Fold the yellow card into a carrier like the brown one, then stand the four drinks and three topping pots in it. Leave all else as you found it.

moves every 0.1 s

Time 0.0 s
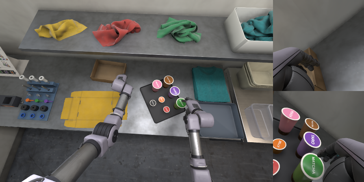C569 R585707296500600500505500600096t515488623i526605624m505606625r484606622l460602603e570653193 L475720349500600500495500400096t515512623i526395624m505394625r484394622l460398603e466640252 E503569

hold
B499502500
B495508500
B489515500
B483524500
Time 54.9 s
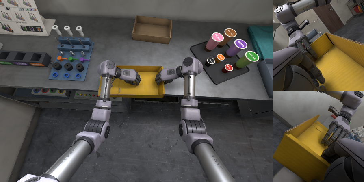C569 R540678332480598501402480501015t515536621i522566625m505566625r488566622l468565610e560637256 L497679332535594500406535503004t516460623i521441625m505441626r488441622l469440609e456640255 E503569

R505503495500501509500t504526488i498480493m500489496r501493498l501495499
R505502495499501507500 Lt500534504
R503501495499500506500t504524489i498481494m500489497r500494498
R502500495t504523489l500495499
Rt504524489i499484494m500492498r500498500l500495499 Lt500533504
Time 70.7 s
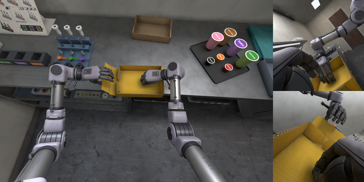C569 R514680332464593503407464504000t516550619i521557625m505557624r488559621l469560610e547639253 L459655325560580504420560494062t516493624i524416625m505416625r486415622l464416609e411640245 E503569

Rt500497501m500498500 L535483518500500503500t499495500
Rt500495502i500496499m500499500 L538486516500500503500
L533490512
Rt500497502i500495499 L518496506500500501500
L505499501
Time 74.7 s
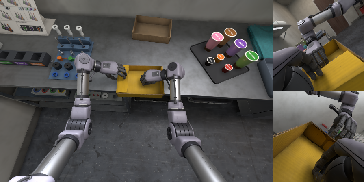C569 R514680332464593503407464504000t516549619i521557625m505557624r488559621l469560610e547639253 L473665334536593500407536497048t515485624i523422625m505421625r486422622l465421609e437640257 E503569

Rt500491504i500498500m500500501 L502517498500501510500i500498500
Rt500492504 L500515498500501509500i500501500
L500510498
L499505498m500500501
Rt499490504i500499500m500500501
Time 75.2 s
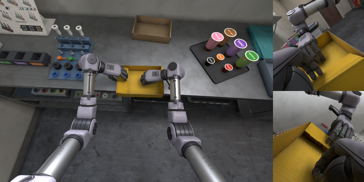C569 R514680332464593503407464504000t516550620i521557625m505557624r488559621l469560610e547639253 L474670334526597500403526499048t515485624i523421625m505421625r486422622l465421609e442640258 E503569

Rt499489504m500501501
Rt499488504 L499503497499500502500t500498500i500502500m500500501r500502500l500501500
Rt499487504i500500499 L497506495499502507500t500495500i500505500m500499500r500505500l501504500
Ri500501500 L495510492500503511500m500501500
L495512493500503512500t500495500i500499500m500501499r500505500l501504500
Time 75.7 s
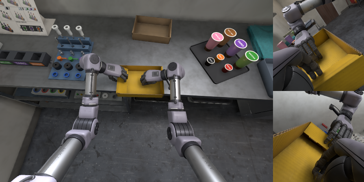C569 R514680332464593503407464504000t516549619i521558625m505557624r488559621l469560610e547639253 L473672333518598500402518501045t515481624i523423625m505420626r487425622l466425609e445640258 E503569

Rt499491504i500497500m500500501 L494514494500501512500t500496500i500499500r500500499l501504500
Rt500495502i500495499m500499500 L496513497500501510500t500496500r500499500l501504500
Rt500499501i499493498m500498500 L497513497500500508500i500503500m500501500r500501500l500500499
L498511498499500507500t500495499i500505500m500502500r500500501l500498500
Rt500498501i500494498 L498510498499500505500t500495499i500506500m500503500r500501500l500499500
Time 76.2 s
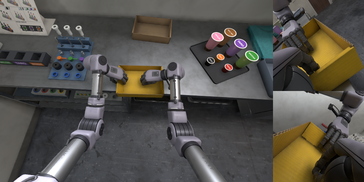C569 R514680332464593503407464504000t516549619i521558625m505557624r488559621l469560610e547639253 L471678333503600500400503502039t515476624i523423625m505422625r487424622l467427609e450639257 E503569

Rt500497502 L498506498500500503500m500503500r500501500l500501500
Rt500496502i500495499 Lt500497499i500505499m500503500
Lt500497499i500505499m500503500r500501500l500502500
Rt500495502m500499500 Lt501496499i500505499r500501500
Rt499494503i500496499 Lt501496500i500505500m500502500r500501500
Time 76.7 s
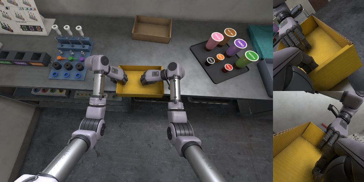C569 R514680332464593503407464504000t516549619i521558625m505557624r488559621l469560610e547639253 L471679333500600500400500502030t515470623i523426625m505425625r487425622l467429609e451639257 E503569

Rt499493503m500499501 Lt501496499i500506499m500503499r500501500l500501500
R501514495499500498500t499492503i500497499m500500501 L497502498t500495499i499507499r500502500l500501500
L496503498t500494498i499508499m500504499l500502500
Rt499491504 L496504498t500493498i499508499
Rt499492503 L496504498t501493498i499509499m500504500r500502500
Rt499494503i500496499m500499501 L495504498t501492498i499510498m500505499
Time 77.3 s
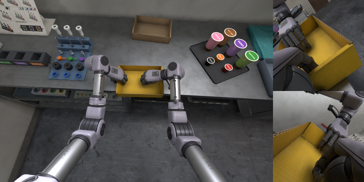C569 R514680332464593503407464504000t516550619i521558625m505557624r488559621l469560610e547639253 L471679333501600500400501502025t516466622i523426625m505426625r487427622l467431609e451639257 E503569

Lt501491497i499511498r500503499
L494504498500500499500t501490497
L494503498500500497500t501490497i499511498m500505499
R500514495t499492503 L493502498499500495500t501489497i499512498m500505499
Ri500496499 L493501498499499493500t501489496m500506499
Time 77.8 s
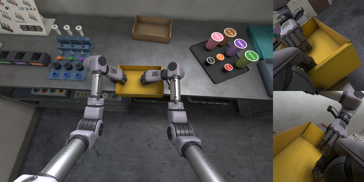C569 R514680332464593503407464504000t516550619i521558625m505557624r488559621l469560610e547639253 L470679333506600500400506502023t516464622i523427625m505426625r487427621l467431609e448640257 E503569

Rt499491503i500497499 L492500498499499491500t501487496i499515497m500508499r500503500l500501500
Rm500500501 L492499498500500490500t501487495i499516496m500509498
Rt499492503 L491499499500500490500t502486495i499517496r500504499
Rt499494503i500496499m500499501 L491498499500499490500t502486495i499518496m500510497r500505499
Rt500496502i499494499m500498500 L491497499500499491500t502485495
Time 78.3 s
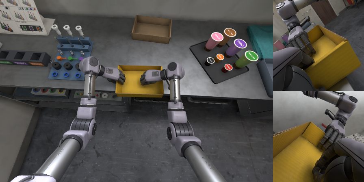C569 R513680332464593503407464504000t516550619i522559625m505558624r488559621l469560610e547639253 L469679333522597499403522502020t515462622i523428625m505428625r487428621l467430609e440640257 E503569

Rt500498501i499493498 L492496499500500493500t502483493i499518495m500510497l500503500
Rt500497502 L494496499500500495500t503482493i499518495m500510497r500504499l500503500
Rt500496502 L494496499t503482492i499518494r500504499l500504500
Rt500495502i500494498 L495496499500499498500t503481492i499518495r500504499l500504499
Rt500494502m500498500 Lt503480491i499518494m500509497l500504499
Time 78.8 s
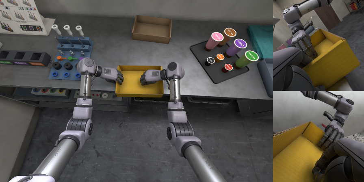C569 R513680332464593503407464504000t516550619i522559625m505558624r488559621l469560610e547639253 L468679332529596499404529502010t515458621i522434625m505433625r487432621l467431609e437640257 E503569

Rt500493503i500495499 Lt504480490i499518494r500503500l500504499
Rt500494503 Lt504479490i499517494m500508498r500503500l500504500
Rt500496502i499494498m500498500 Lt504478489i499517494m500507498l500504500
Rt500495502 L498495500t504477488m500507498r500503500l500504500
Rt500494502i500495498 L500494500t505475487i499517494m500507498r500503500l499504500
